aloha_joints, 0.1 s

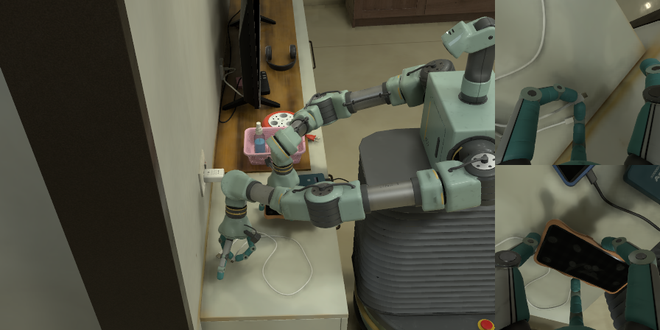R joints 65 19 -69 92 111 -128 -67, 504 -66 64, 0 0 -100, -100 2 0, 98, tips 0 -69 148, 46 23 147, -46 22 147. L joints 80 4 -98 44 -139 101 83, 654 129 41, 10 29 -95, 31 90 31, 65, tips 0 99 137, 11 -3 132, -11 -3 130. Torso joints 25. Base. Camera 507 1217 1280, 6 -77 -63, -100 -2 -7
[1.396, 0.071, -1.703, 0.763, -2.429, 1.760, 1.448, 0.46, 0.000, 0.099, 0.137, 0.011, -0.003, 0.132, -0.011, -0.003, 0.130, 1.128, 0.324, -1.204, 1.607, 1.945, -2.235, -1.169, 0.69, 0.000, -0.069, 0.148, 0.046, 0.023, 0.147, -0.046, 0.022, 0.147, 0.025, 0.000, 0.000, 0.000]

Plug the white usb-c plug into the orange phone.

[1.407, 0.124, -1.703, 0.899, -2.422, 1.755, 1.420, 0.35, 0.000, 0.099, 0.137, 0.005, -0.002, 0.128, -0.008, -0.003, 0.128, 1.161, 0.329, -1.224, 1.569, 1.975, -2.244, -1.121, 0.58, 0.000, -0.065, 0.148, 0.023, 0.015, 0.144, -0.024, 0.015, 0.145, 0.025, 0.000, 0.000, 0.000]
